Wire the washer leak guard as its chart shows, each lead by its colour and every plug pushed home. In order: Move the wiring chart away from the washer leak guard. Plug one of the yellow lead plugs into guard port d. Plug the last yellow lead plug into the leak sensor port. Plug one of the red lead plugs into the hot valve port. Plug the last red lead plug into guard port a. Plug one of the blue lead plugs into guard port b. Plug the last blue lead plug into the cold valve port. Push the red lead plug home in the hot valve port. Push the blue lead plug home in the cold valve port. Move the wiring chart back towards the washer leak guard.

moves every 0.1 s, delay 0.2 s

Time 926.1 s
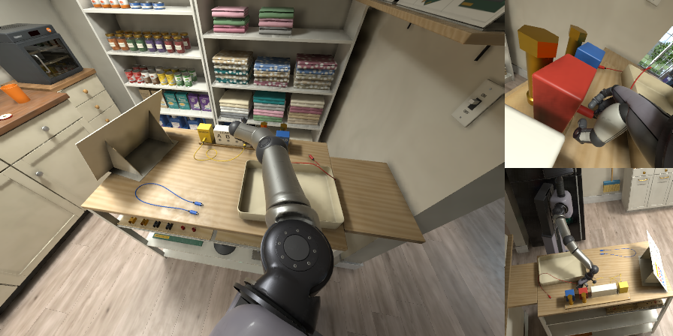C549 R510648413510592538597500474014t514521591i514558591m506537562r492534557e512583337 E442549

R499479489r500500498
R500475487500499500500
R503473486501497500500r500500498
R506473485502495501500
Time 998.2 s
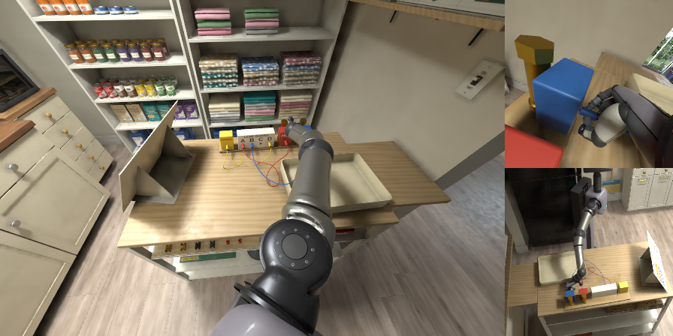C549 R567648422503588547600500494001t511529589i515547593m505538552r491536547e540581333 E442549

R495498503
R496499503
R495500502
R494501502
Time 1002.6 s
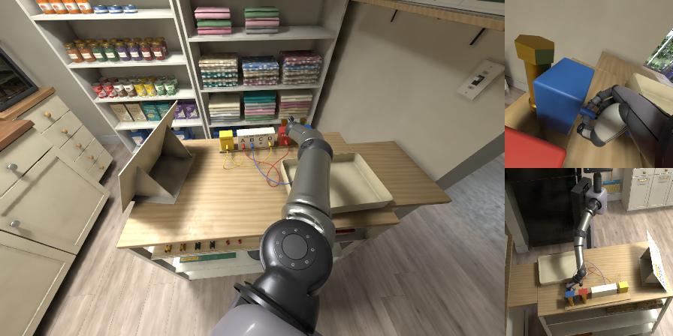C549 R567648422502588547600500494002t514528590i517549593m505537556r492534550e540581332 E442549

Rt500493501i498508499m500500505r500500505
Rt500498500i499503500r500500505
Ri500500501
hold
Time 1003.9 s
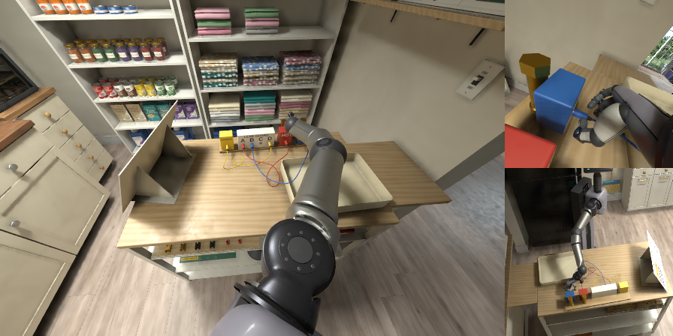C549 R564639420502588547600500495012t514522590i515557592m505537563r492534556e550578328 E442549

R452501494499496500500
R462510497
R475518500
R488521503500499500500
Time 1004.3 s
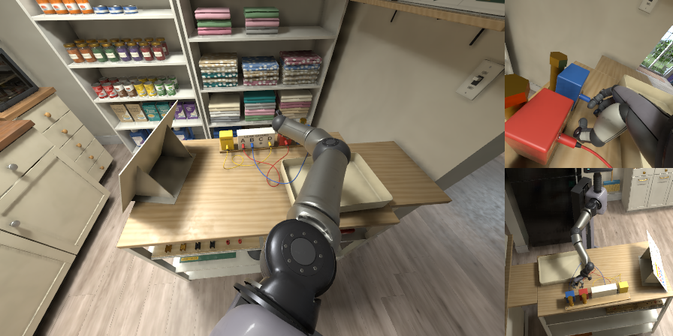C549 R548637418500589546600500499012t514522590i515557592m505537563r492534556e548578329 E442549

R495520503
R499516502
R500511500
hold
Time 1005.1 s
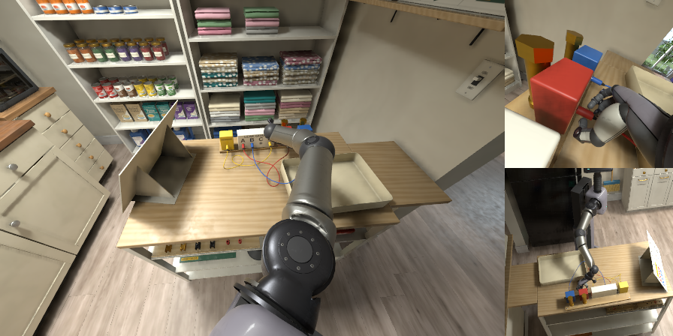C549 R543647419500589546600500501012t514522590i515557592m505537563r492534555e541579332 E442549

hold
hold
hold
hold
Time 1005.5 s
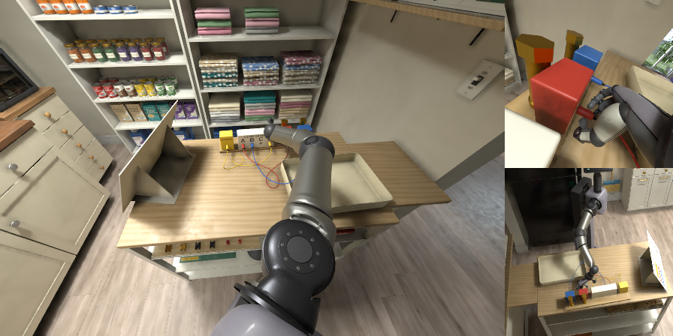C549 R543647419500589546600500501012t514522590i515557592m505537563r492534555e541579332 E442549

Rt500505500i500495500
hold
Ri500495500
Ri500495500
Rt500497500i501495500
Rt500496500i501494500
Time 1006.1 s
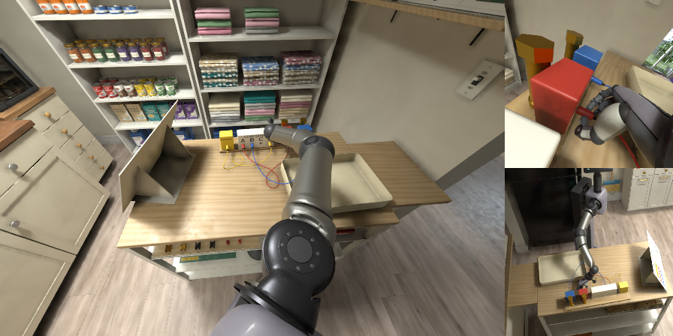C549 R543647419500589546600500501006t514526591i515552592m505537563r492534555e541579332 E442549

Rt501502499i501496498
Rt501512495i502489493m500500497r500500498
Rt502520490i503484488
Rt503521488i504483487r500500497
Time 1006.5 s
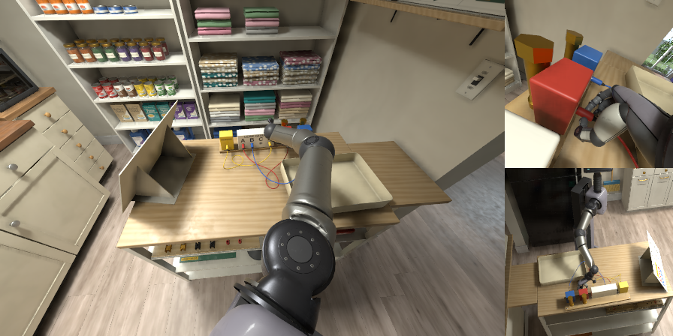C549 R543647419500589546600500501005t515525590i516547592m505537563r492534555e541579332 E442549

Rt503520489i504483488m500500497
Rr500500498
Rm500500497r500500498
Rt503520488m500500497r500500498
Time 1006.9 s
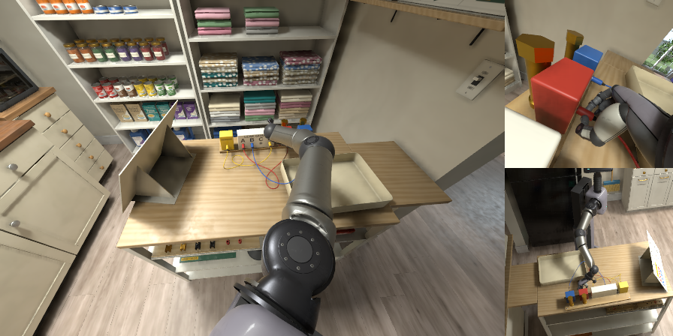C549 R543647419500589546600500501002t515527590i516547591m505537559r492534553e541579332 E442549

hold
Ri504482487m500500498r500500498
hold
Rm500500498r500501498
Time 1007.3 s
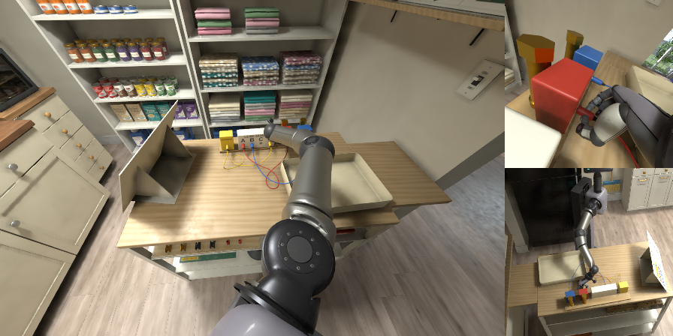C549 R543647419500589546600500501002t515527590i516547591m505537555r492534549e541579332 E442549

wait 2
R500499500
R499500501m500501499r500501499
R499500502
R498500503
R498499504
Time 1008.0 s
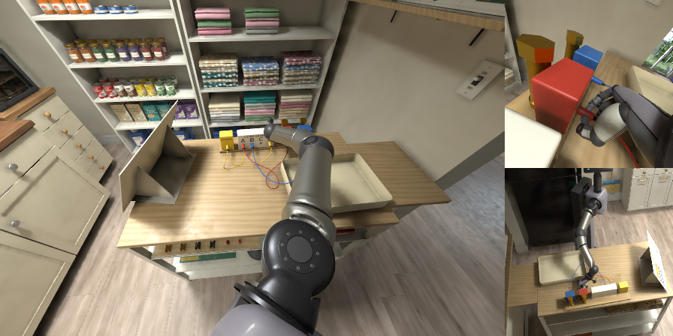C549 R543647420500589546600500500002t514528590i516547591m505538552r492536547e540579333 E442549

R498499504
R498500504
R498501504
hold
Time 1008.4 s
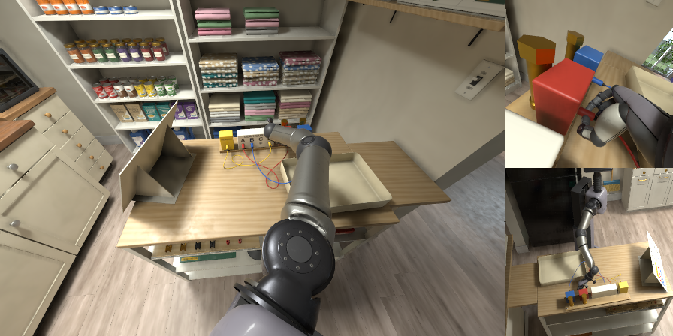C549 R543647420500589546600500500002t513528590i516547591m505538552r492536547e539580334 E442549

R498500503
hold
hold
R498500501t503510495i502490494
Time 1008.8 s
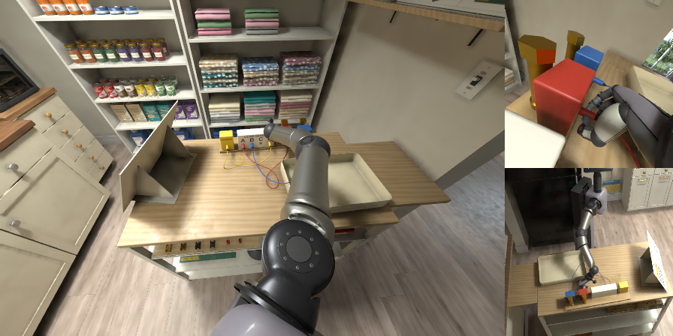C549 R543647421500589546600500500002t513528590i516547591m505538552r492536547e539580334 E442549

R498500500t501500500i500499500
R498500499t500499500i500501500
R498498497t500498500i500502500
R498492496t500496500i500503499
R500483495t500493501i499507500m500499502r500499502
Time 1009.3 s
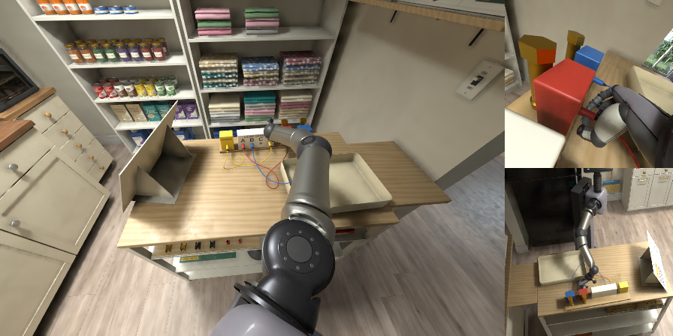C549 R543647420500589546600500501005t513526590i515550592m505538552r492536547e540579333 E442549

R504475495t501495501i499508500m500499505r500499504
R512471495t501499500i499505500m500500506r500498505
R526478499501500500500i500501500m500500505r500499505
R539486503501499500500m500500505r500499504
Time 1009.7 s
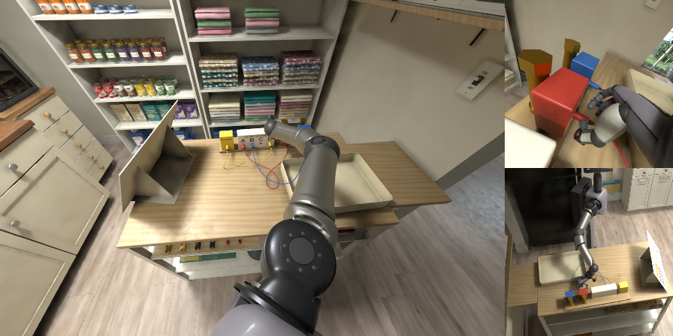C549 R544642419500589546600500501014t513520591i514557592m505537556r492535550e544578331 E442549

R548495506502499500500t501501500r500500503
R550500507
R541508508502499500500m500500501
R528515507
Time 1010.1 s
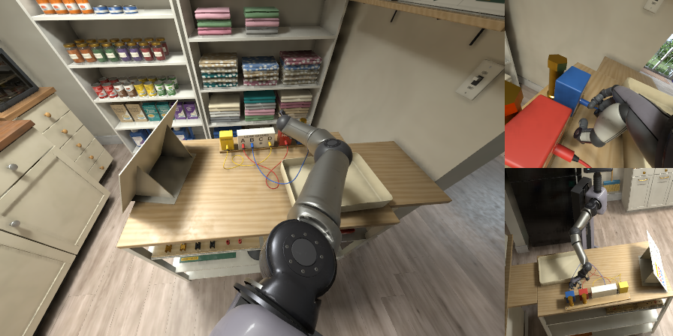C549 R557637420499588547600500501012t514522590i515557591m505537561r492534555e550578328 E442549

R514520506
R505520505
R501516503
R499512501
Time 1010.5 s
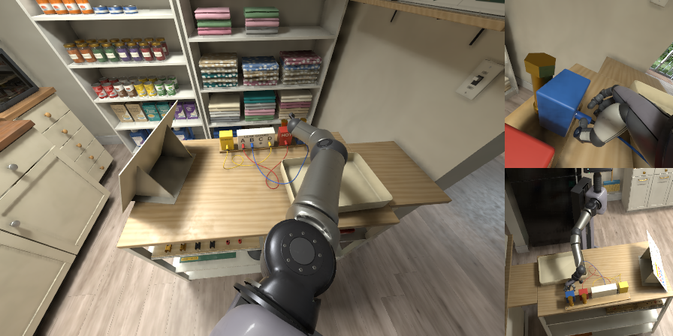C549 R567644423498588548600501502012t514522590i515557591m505537562r492534555e546579330 E442549

hold
Rm500500501
hold
R499501499500500499500
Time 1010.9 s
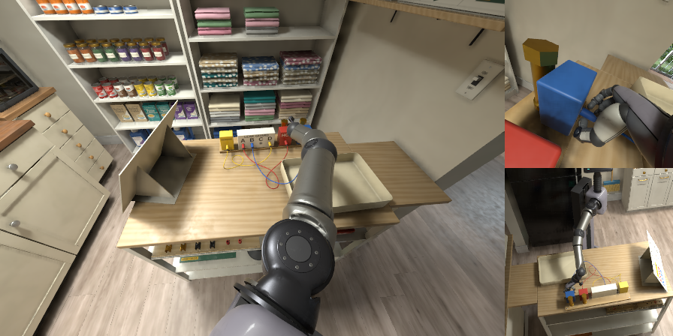C549 R567647424499588548600501502012t514522590i515557591m505537561r492534555e543581332 E442549

hold
Rm500500502
R499500499
Rt500504500i500496500
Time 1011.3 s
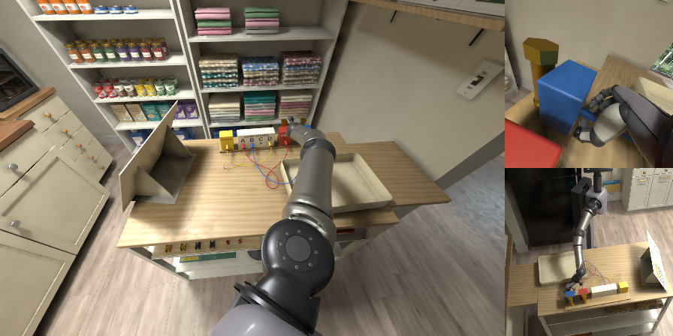C549 R567647424499588548600500502011t514522590i515557591m505537561r492534555e542581332 E442549

Rt500505500i500495500m500500501
Ri500495500
Ri501495500
Rt500498500i501495500
Rt500496500i501495500
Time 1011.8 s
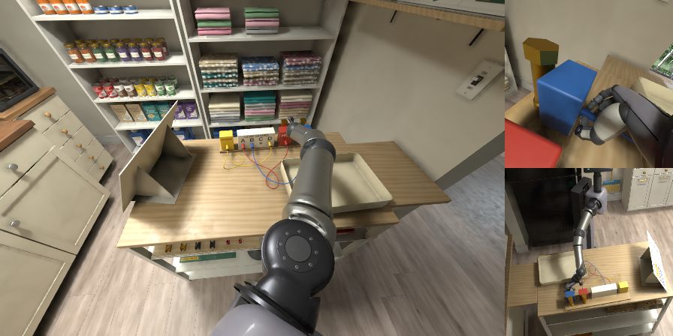C549 R567647424499588548600500502005t514526590i515552592m506536561r492534555e542581332 E442549

Rt500502499i500497498
Rt501511495i502490493m500500499r500500498
Rt502519490i503484488m500500497
Rt502518490i503484488r500500497
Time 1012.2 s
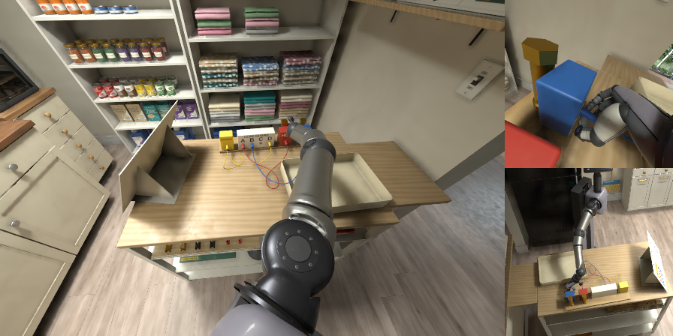C549 R568647424499588548600500502004t514526590i515548592m506536561r492534555e542581332 E442549

Rt503519490i503482489m500500497
Ri503482488m500500497r500500498
Rr500500498
Rm500500497r500500498
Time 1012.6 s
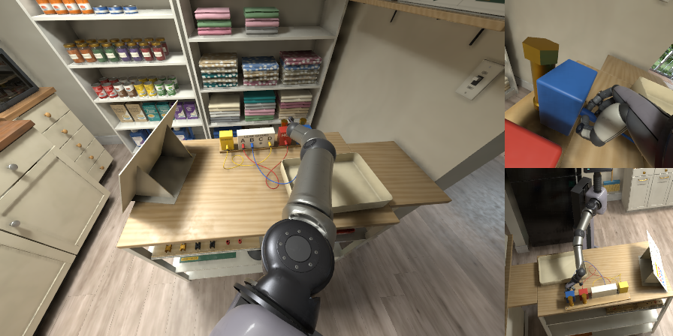C549 R567647424499588548600500502002t514528590i516548591m506536558r492534552e542581332 E442549

hold
Rt503518489r500500498
hold
Rm500501499r500501498
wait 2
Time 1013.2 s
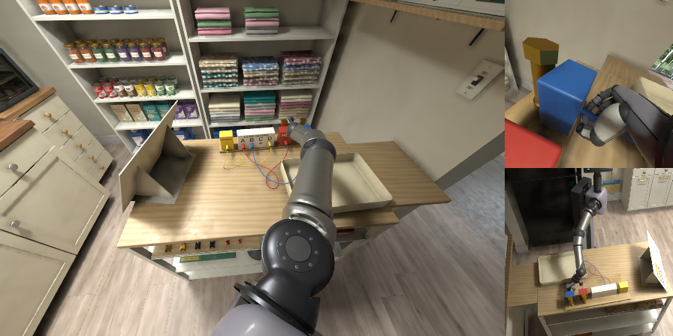C549 R567647424499588548600500502002t515528590i516548591m506537553r492535548e542581332 E442549

R499500500
R498500501r500501499
R498501502
R498501503
R498501503
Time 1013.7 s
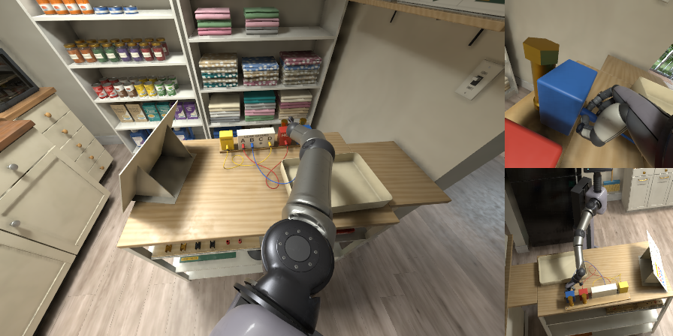C549 R567647424499588548600500502002t514528590i516548591m506537553r492535547e542581332 E442549

R498500504
R498501504
R498501504
R498501504
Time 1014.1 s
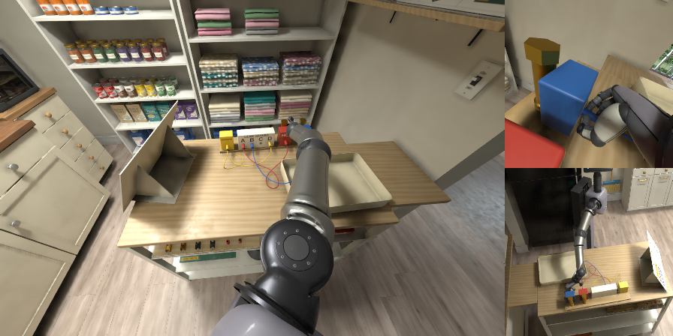C549 R567648425499588548600500502002t513528589i516548591m506537553r492536547e539582334 E442549

hold
hold
hold
R498501500t504514493i503486492
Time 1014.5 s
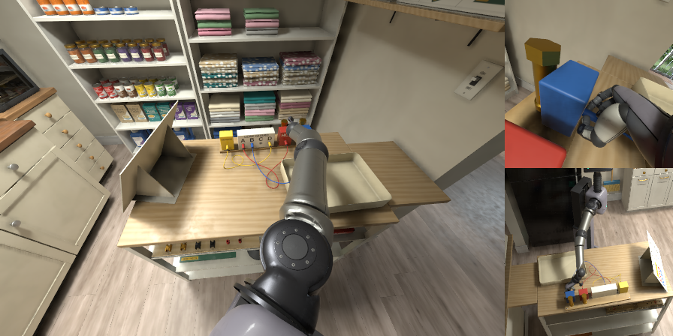C548 R568648426499588548600500502001t513528589i516548591m506537553r492536547e538582334 E442549

R498501498t501505498i501495498
R498500497t500499500i500501500
R498499496t500498500i500502500
R499496494t500496500i500502500
R499491492t499496500i499503500
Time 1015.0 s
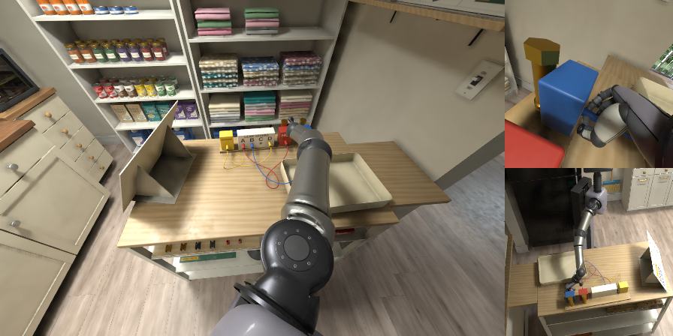C549 R567648425499588548600500502003t513527589i515549591m506537553r492536547e541581332 E442549

R498485490t500496501i499507500m500499504r500499504
R497480490t501498501i499507500m500500505
R495474489500500501500i499504500m500500505r500499505
R491467489m500500505r500499505
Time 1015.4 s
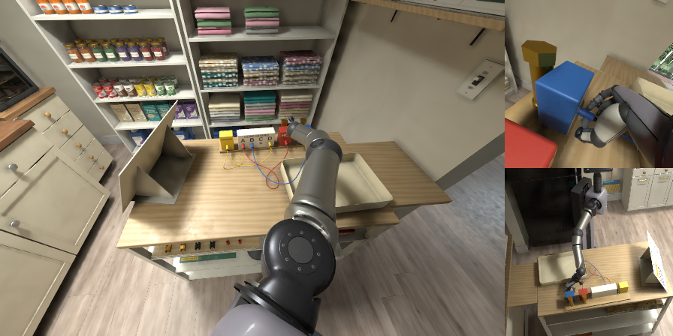C549 R567645422499588548600500502011t513522590i515555591m506537555r492535549e549579329 E442549

R482457489501500502500i500499500m500500504
R473450490501500502500
R463447493502500503500m500500502r500500501
R457448497502500503500r500500501
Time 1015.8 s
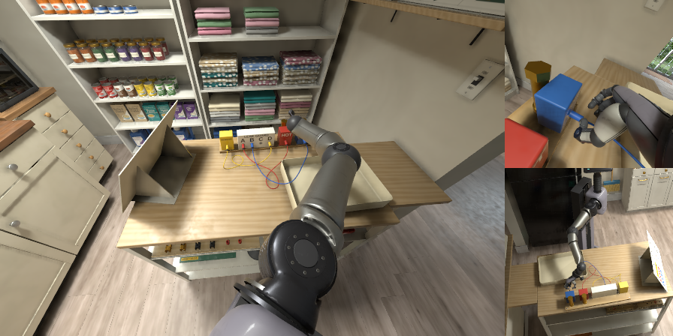C549 R563632418498588548600502502012t514522590i514557591m506537561r492534554e557579323 E442549

R451452499501500504500
R447456500501500504500
R445459499501499504500
R444461498502499504500
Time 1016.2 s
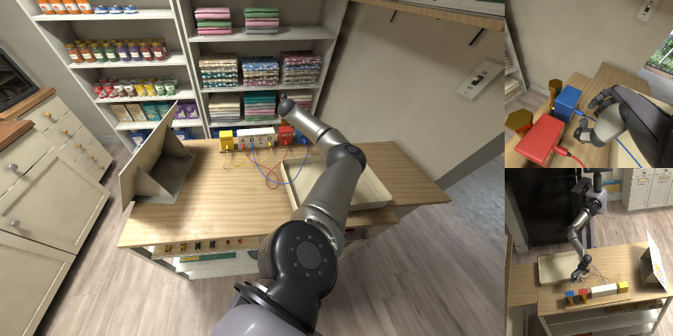C549 R548614417494586550600506502012t514522590i514557591m506537563r492534555e554578325 E442549

R443463497502500505500
R441465496501500505500
R440467495501500505500
R439469493501500505500
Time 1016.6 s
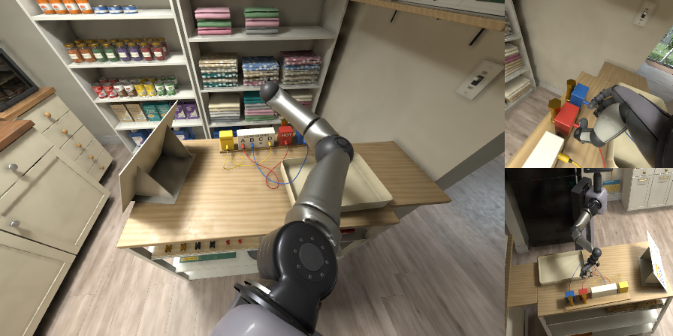C549 R528601417489585552599511503012t514522590i514557591m506537563r492534555e546574330 E442549

R439471491502500505500
R439472489502500505500e464489511
R439473486502500505500
R439476484501500505500
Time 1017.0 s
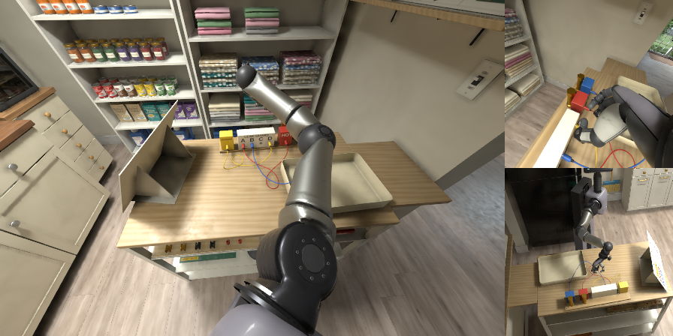C549 R509591415484583553599517503012t514522590i514557591m506537563r492534555e537570334 E442549

R439477481502500506500
R440478478502500506500
R440480475502500506500
R441482472502500505500
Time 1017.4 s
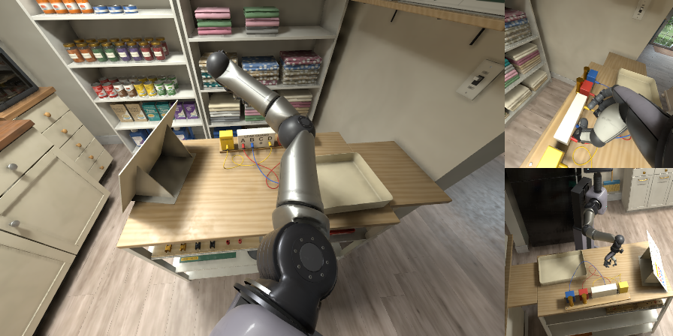C549 R485581409478581555597524503012t514522590i514557591m506537563r492534555e522565336 E442549

R441485469502500505500
R442488467502500506500e470485495
R443491464502500506500e471481493
R445493462502500506500e473478491
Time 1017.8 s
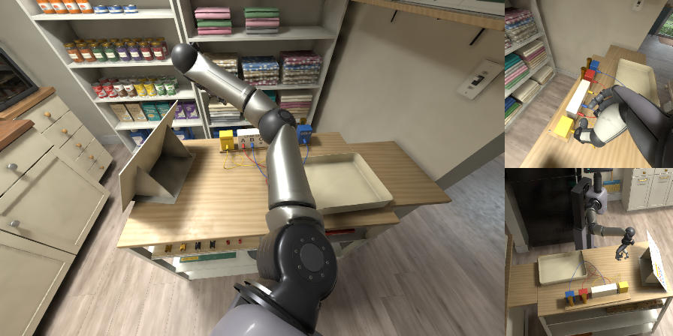C549 R463575400473578557595530504012t514522590i514557591m506537563r492534555e509560336 E442549

R446496459502500506500e473478489
R447499457502500506500e473479487
R448503456502500506500e472480485
R450507457501500506500e471481483
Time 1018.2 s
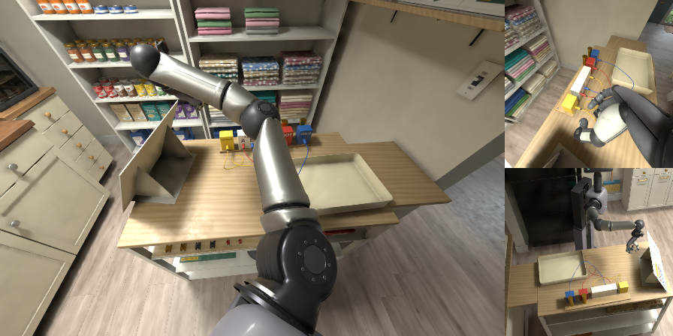C549 R443574387468574559593537505012t514522590i514557591m506537563r492534555e499553332 E442549

R454512462501501506500e471486484
R459517470501501505500
R468519482
R478518492500500502500
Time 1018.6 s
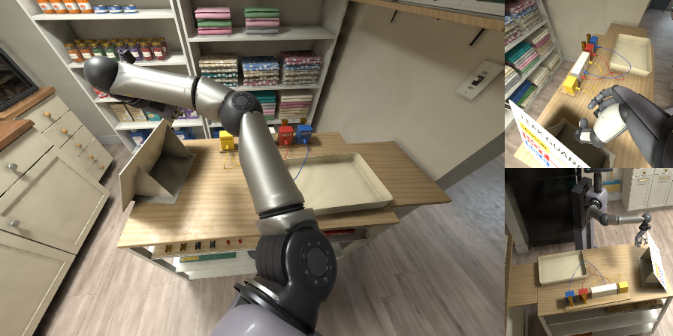C549 R426577373463570561590543505012t514522590i514557591m506537563r492534555e489548326 E442549

R489511498
hold
hold
R500499498
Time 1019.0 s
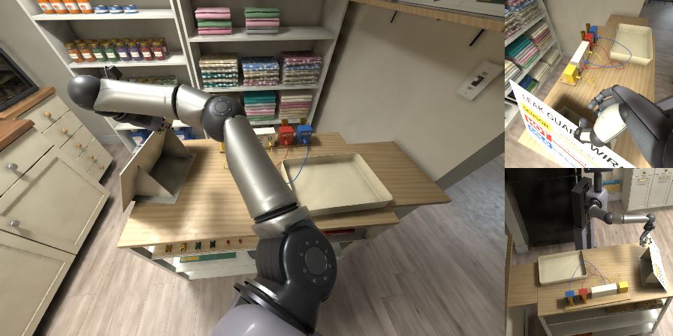C549 R418583370462569561589545504012t514522590i514557591m506537563r492534555e484550325 E442549

hold
Rt500500501i500500501
Rt501498504i499504505m499500503r500500501
Rt501489511i500513512m499501517r500499511
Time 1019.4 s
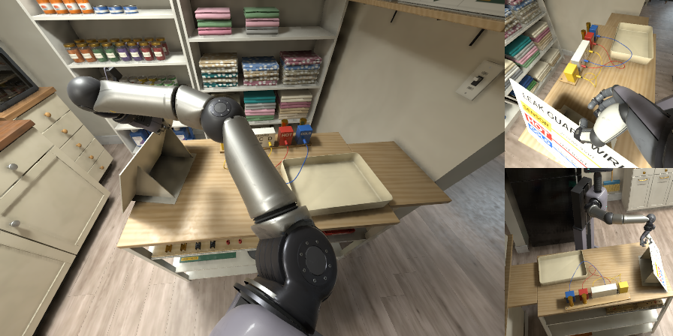C549 R418583370462569561589545504012t514522590i514557591m506537563r492534555e484550325 E442549

Rt500478513i501525512m498519535r499506531
Rt501474509i502524507m498546537r498537544
Rt499479503i504517501m499545524r498552534
Rt498489499m500534507r499544514
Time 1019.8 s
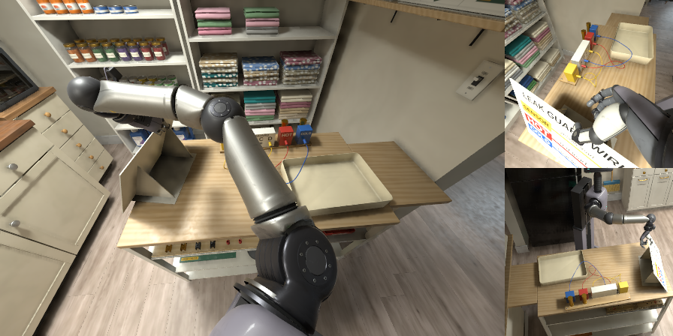C549 R418583370462569561589545504042t515506603i514577605m504545591r491535579e484550325 E442549

Rt498495499m500516500r500525500
Ri501501500m500507499r500511498
R500500499t500505501i500496501m500497499r500498499
R498503503t500506501i500495501m500496500r500496500
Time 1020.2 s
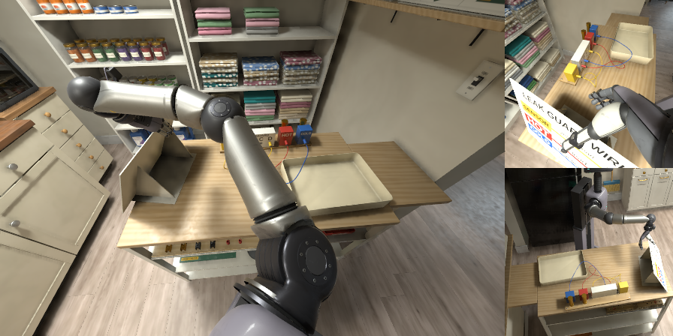C549 R418583370462569561589545504080t513490603i518589604m503588606r490586603e484550325 E442549

R496508507500499500500t500506501i500495501m500495500r500496500
R493513510t500505500i500499499m500495500r500496500
R490518511t500505500i500502499m500495500r500496500
R488521510i500503498m500495500r500496500
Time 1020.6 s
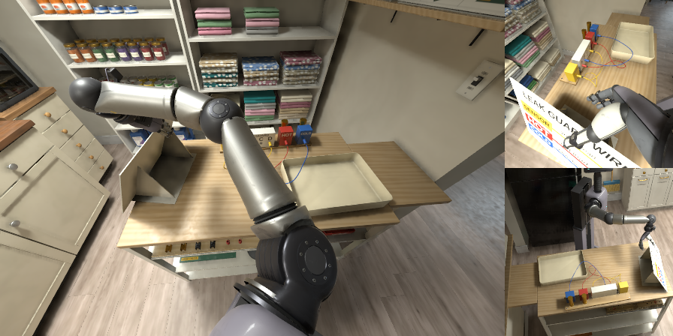C549 R417585372461569561589545505073t513497605i517580607m503584605r490583602e483551325 E442549

R488521509t500504500i500504498m500495500r500496500
R490517507t500505500i500504498m500495500r500496500
R493513505i500508498m500495500r500496500
Rt500504500m500495500r500495500
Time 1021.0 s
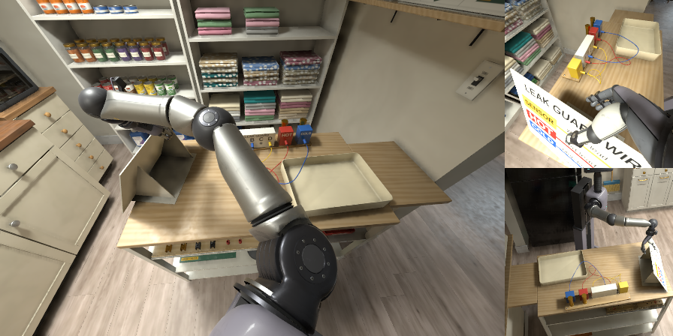C549 R413591375461569561589545505065t513501605i517579607m503578605r490579602e478555323 E442549

R499502500t500504500m500495500r500495500
Rt500504500m500495500r500495500
Rt500504500m500495500r500495500
Rt500504500m500495500r500495500
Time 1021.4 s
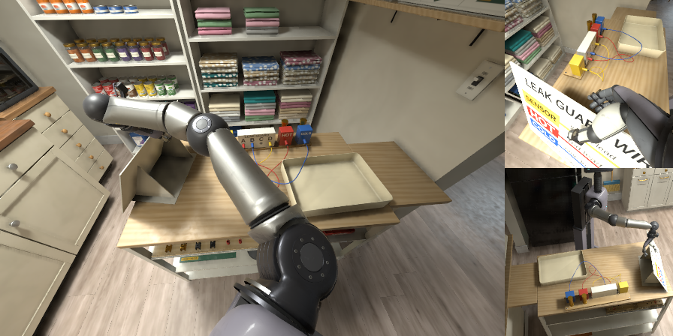C549 R412595377461569561589545505060t513506605i517586605m503572605r490573602e476557322 E442549

Rt500504500m500495500r500495500
Rt500504500m500495500r500495500
Rm500495500r500495500
Rt500503500m500495500r500495500
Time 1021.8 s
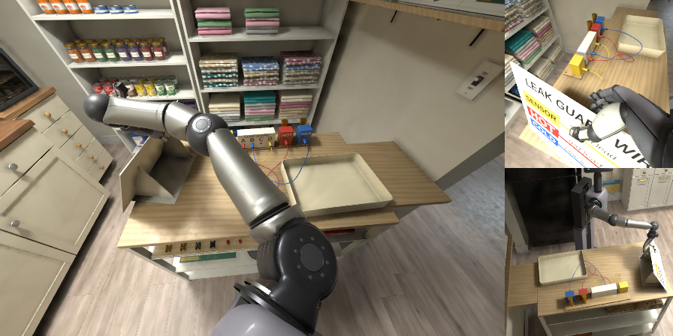C549 R411595377461569561589545505053t513511605i517587605m503566605r490567602e476557322 E442549

Rt500503500m500495500r500495500
Rt500503500m500495500r500495500
Rt500503500m500495500r500495500
Rt500503500m500495500r500495500
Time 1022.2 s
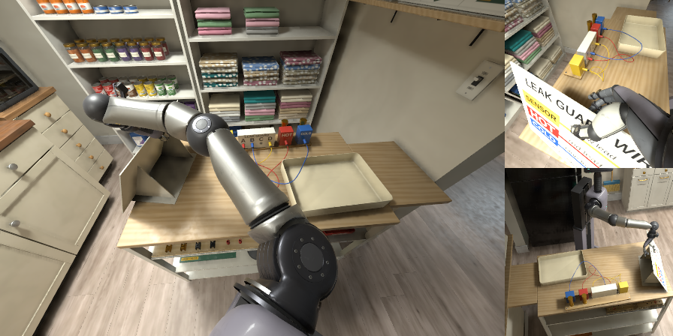C549 R411595377461569561589545505045t513515605i517587605m503559605r490560602e476557322 E442549

Rt500504500m500495500r500495500
Rm500495500r500495500
Rt500504500m500495500r500494500
Rt500504500m500495500r500494500
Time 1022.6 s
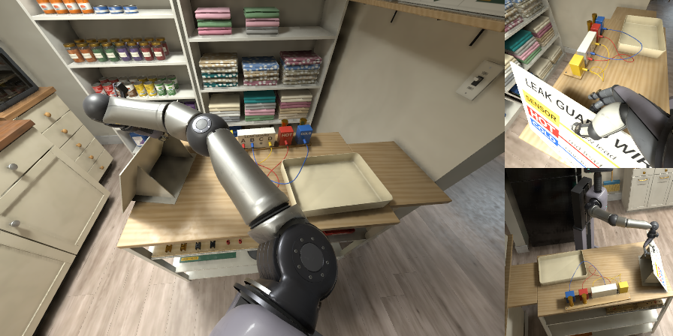C549 R411595377461569561589545505038t513519605i517587605m503553605r490554602e476557322 E442549

Rt499504500m500495500r500494500
Rt499504500m500495500r500494500
Rt500504500m500495500r500495500
Rt500504500m500496500
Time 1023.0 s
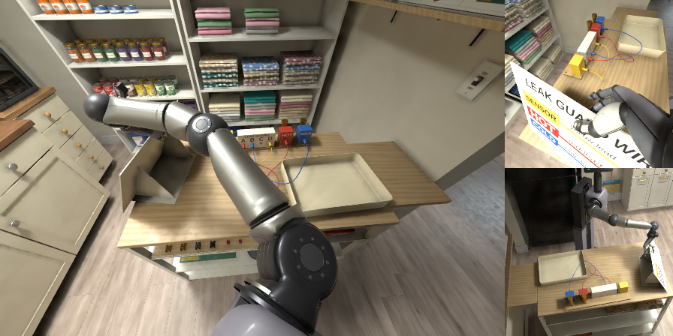C549 R411595377461569561589545505031t513523605i517587605m503546606r490546603e476557322 E442549

Rt500505500
Rt500505500
Rt500505500
Rt500505500
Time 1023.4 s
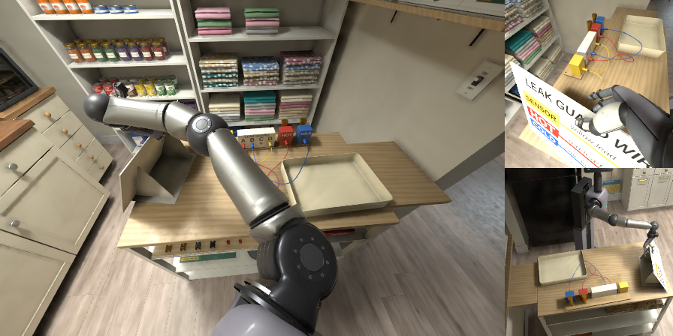C549 R411595377461569561589545505024t513528605i517587605m503543606r490542603e476557322 E442549

Rt501508497i500496501m500496498r500517500
Rt502522490i500487503m501492496
Rt505533480i500478503m501488493
R502499498t505533479i500479502m501486492
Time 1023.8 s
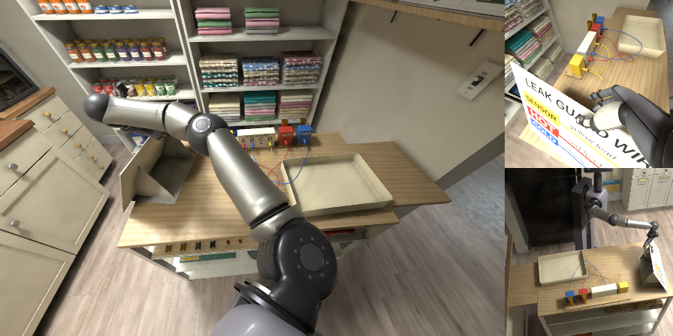C549 R411595377461569561589545505020t513531605i517586605m503542606r490546603e476557323 E442549

Rt504530481i500485500m501483490r500500499
Rt503527483
Rt503535483i500489495m502477488r500493500
Rt503537482r500490500
